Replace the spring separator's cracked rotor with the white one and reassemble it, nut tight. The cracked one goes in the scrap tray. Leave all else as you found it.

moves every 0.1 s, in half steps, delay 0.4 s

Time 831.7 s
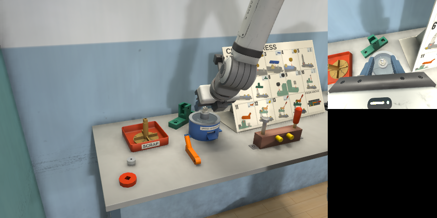C524 R536572433483568571597500523046e576446384

R429514425500476500500
R424522420500474502500
R424526418500474502500
R424526418502474500500
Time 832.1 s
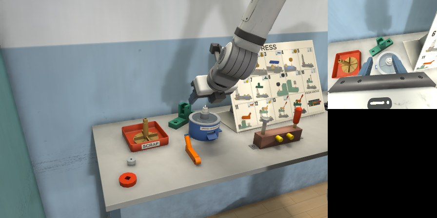C524 R530566427478569569595500531058e583442379

R424526420500472500500
R424526420500472502500
R426524420500472502500
R426526418500472500500
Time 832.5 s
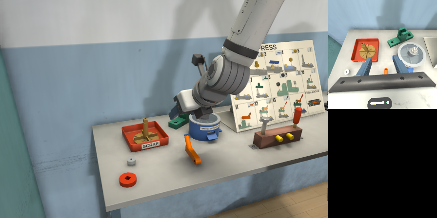C524 R514571411465568565588500547059e575446372

R426528418500474500500
R426530420500474502500
R435532429500476502500
R447532443500480502500
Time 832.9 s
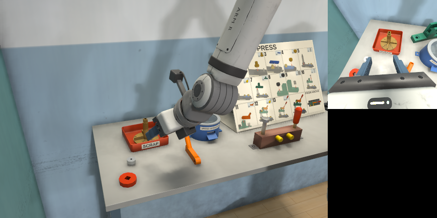C524 R498576394453567557577500564059e567452364

R464532461500488500500
R479528479498492500500
R493516493
hold
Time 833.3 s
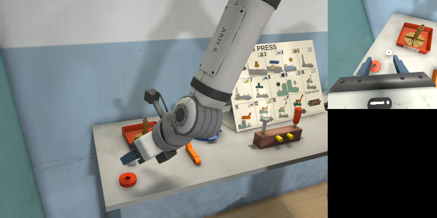C524 R483583378444567549565500576059e560460357

hold
hold
R500514500
R500528498
